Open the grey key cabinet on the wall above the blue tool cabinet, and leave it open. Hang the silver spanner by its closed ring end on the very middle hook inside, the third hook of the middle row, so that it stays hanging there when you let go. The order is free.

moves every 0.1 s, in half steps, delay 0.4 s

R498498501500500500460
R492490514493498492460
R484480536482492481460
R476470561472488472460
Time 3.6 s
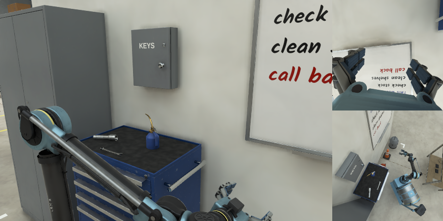C514 R566619417567516572435465568120

R471464575465486464464
R466458586459484460500
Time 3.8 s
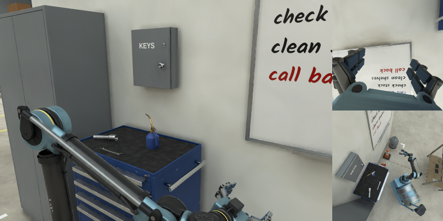C514 R566619418567516572435465568117

R464456591456482457500
R462456592455480455500
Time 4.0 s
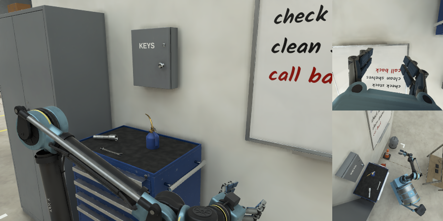C514 R565616423566516573430477568079

R462454592457480454500
R462454592457480454500
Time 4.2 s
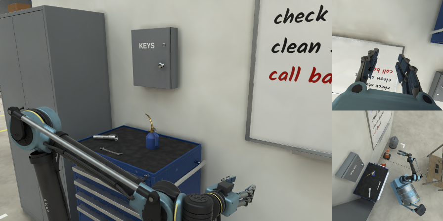C514 R562613431564518574425496566055

R460454592457480454500
R461454590459480454500
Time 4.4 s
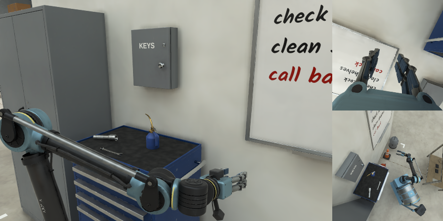C514 R559609439563520575422513562055

R461454590459480454500
R461454588459480454500
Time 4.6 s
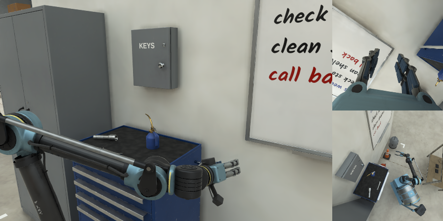C514 R555604451561523576423540549055

R460452586459480454500
R459452584459480454500
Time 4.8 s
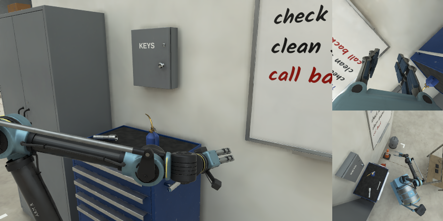C514 R551599461559526576428559536055

R459452584459480454500
R459454582461480453500
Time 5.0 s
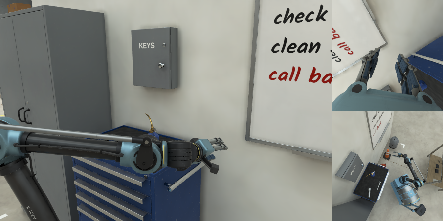C514 R547595470558528576437575520055

R457454578460478451500
R458452576462478450500
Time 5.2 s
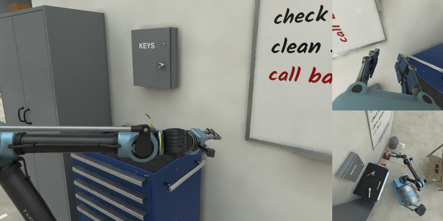C514 R543590479558530576450586504055

R458452576462478452500
R458454574462476452500
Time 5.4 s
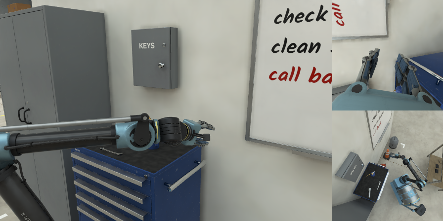C514 R539586488558532575465593487055

R458454574462476452500
R460452573464476452500
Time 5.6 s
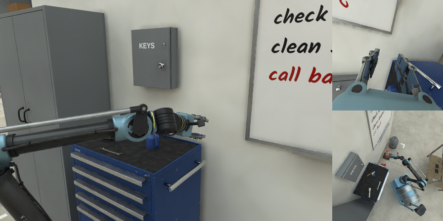C514 R535581496558534574484594470055

R459452571466476451500
R456452570466476451500
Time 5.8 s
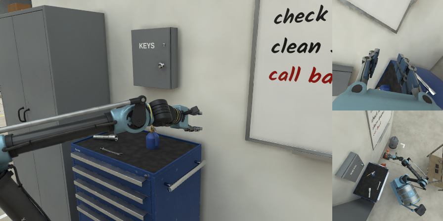C514 R531576504558534574502590457055

R455452573466474451500
R455452573468474450500
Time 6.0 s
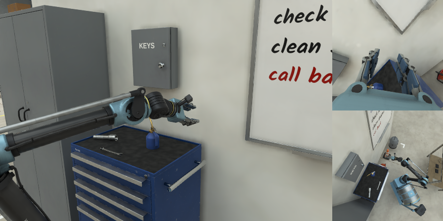C514 R527572512557535574522581445055

R452452572468474450500
R452454572468474450500
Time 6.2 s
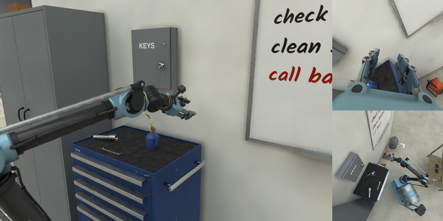C514 R523567519557534575540568438055

R451456572468474450500
R450456571469476448500
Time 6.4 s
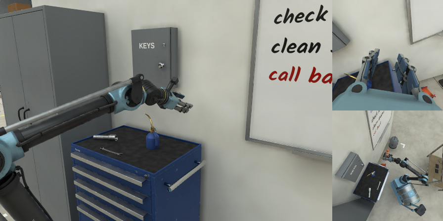C514 R519562527556533576557551435055

R448454571469476448500
R448456571470476449500
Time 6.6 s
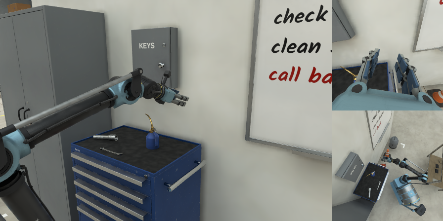C514 R514557534555532577571531436055

R448456571470476449500
R445456570469476448500
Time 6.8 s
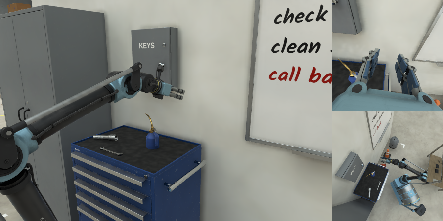C514 R510552541554532578580509441055

R444458573469476448500
R444458573469478448500
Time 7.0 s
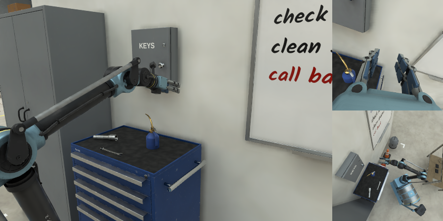C514 R506547548553531579585487448055

R444456571469478448500
R441456570469478448500
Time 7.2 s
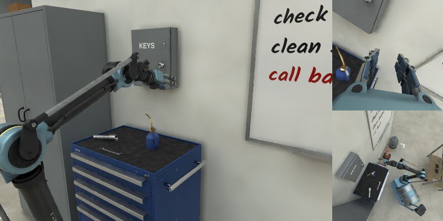C514 R501543556552530580584465459055

R441458570471480447500
R443458569473480446500
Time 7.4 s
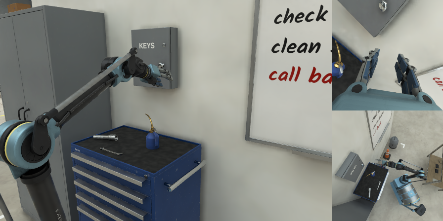C514 R496538563551530581578445471055

R444460566474480448500
R447464559476484454500
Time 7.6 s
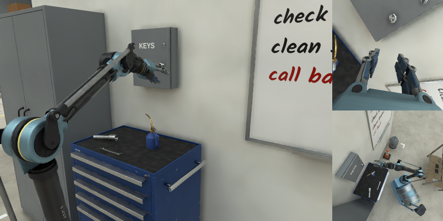C514 R491533570550530581568428485055

R455470549481486460500
R464476540486490469500
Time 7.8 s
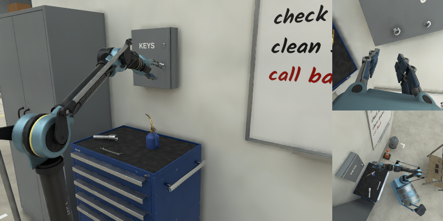C514 R485529578550529582553415498055

R473484530489492476500
R480490516494494485500
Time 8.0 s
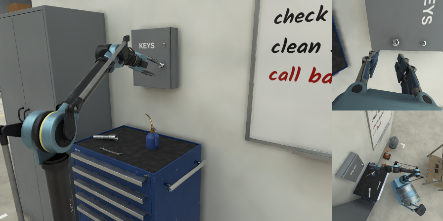C514 R480525585550528582536407510055

R491496505
R494498500
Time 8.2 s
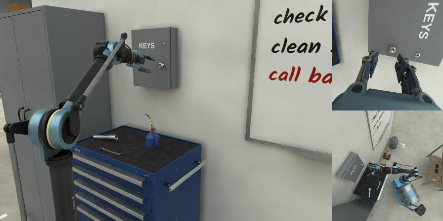C514 R476522589550527582522404518055

hold
hold
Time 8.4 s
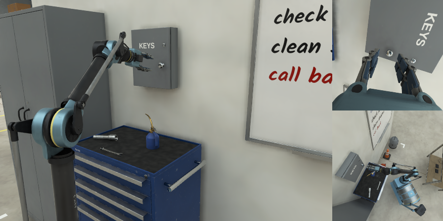C514 R474521592550526583514404522055

hold
hold
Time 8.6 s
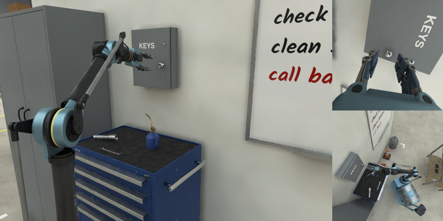C514 R474520593550526583513403522055

hold
R491498499
R489498500
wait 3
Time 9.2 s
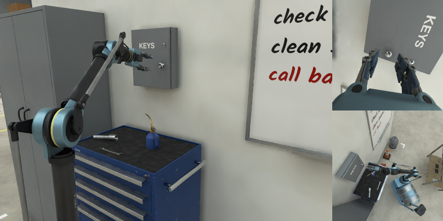C514 R474520593550526583513403522055

hold
hold
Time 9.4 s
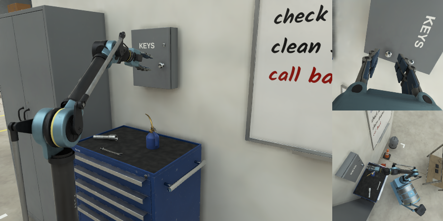C514 R473520592550526583513403522055

hold
R508506521505500496500
R523512543510498494500
R535518559514498491500
R538516560515498490500
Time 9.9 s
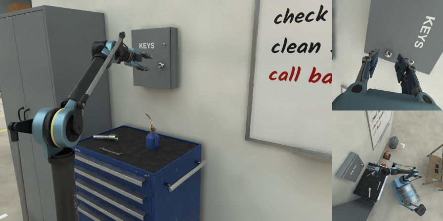C514 R473520593550526583513403522055

R534514562512498493500
R529510553507498497500
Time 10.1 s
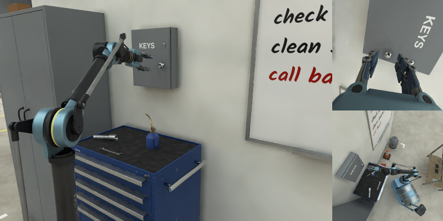C514 R475521596550523584512403519055

R520508542504500499500
R511502530
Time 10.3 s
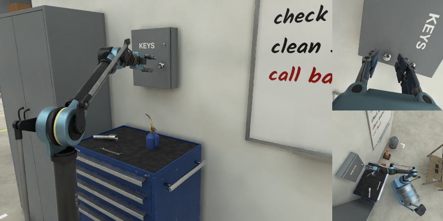C514 R479523602550516585508401514055

R504500516
hold
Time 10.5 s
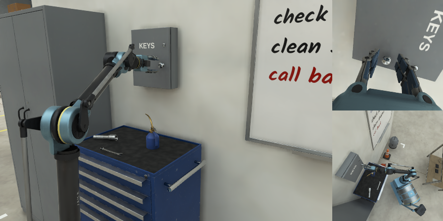C514 R482524607549513586506401511055

hold
hold
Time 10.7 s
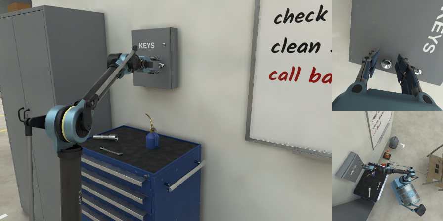C514 R485525612549511586506401509055

R496498500499500498460
R496498500499500498460
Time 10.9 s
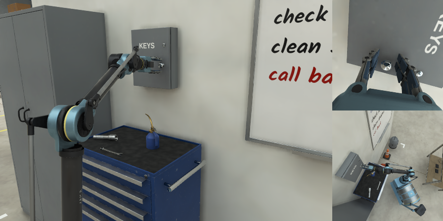C514 R486525614549511586506401509055

R496500500500500500460
hold
hold
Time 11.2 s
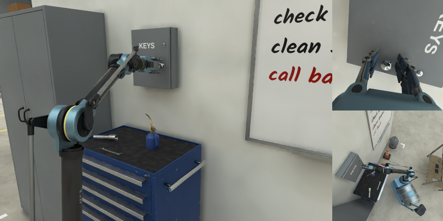C514 R486525613549511586505401509055

hold
hold
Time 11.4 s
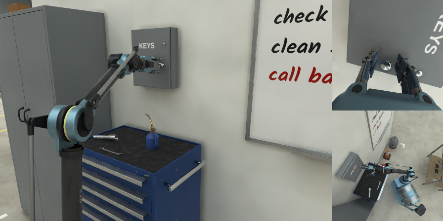C514 R486525613549511586505401510055

R496498501500500500460
hold
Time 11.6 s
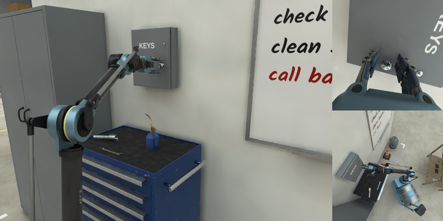C514 R486525613549511586505401509055

hold
hold
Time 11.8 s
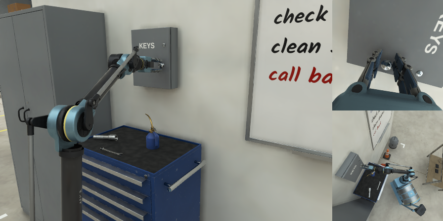C514 R486525613549511586505401509033

hold
R486500490500502500500
R472500478500504500500
R455498461498508501500
R441498452498508501500
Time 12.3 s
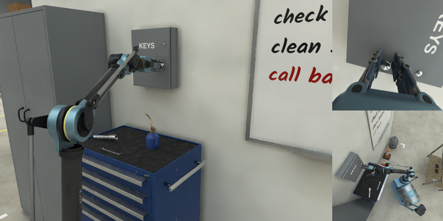C514 R486525613549510586505401509033

R424498448497510499500
R411498446497512499500
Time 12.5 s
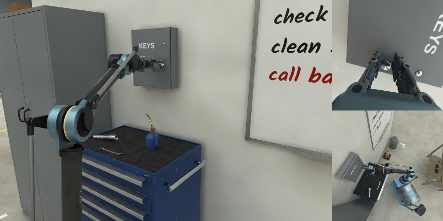C514 R486525613550510586505401509033

R398498451497514497500
R392498458497512497500
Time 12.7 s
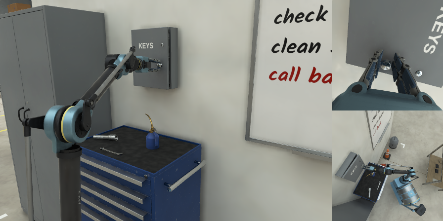C514 R482525610553510584506400508034

R390498469497512499500
R389498478497512499500
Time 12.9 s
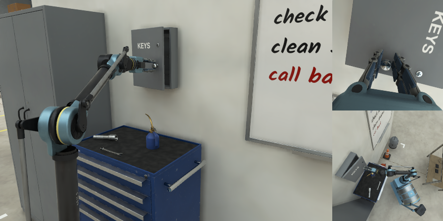C514 R475525604556510582507401507034

R385498490496512500500
R384498499496512500500
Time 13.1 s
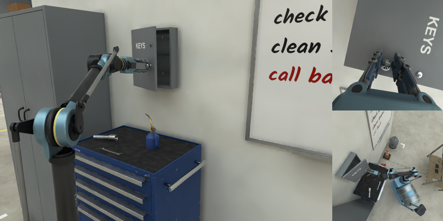C514 R465525598562510578507400507034

R386498509498514501500
R388498519498514501500
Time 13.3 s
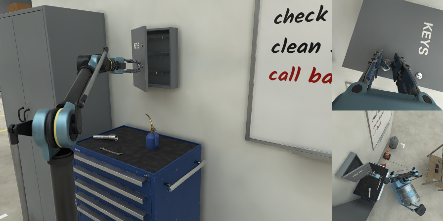C514 R454525594566510574507400506034

R387498530498512501500
R391498540496512500500
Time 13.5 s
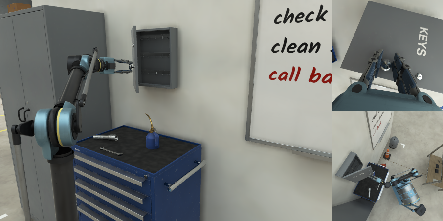C514 R442525593570510570507400506034

R396498548496514500500
R403498554498514501500
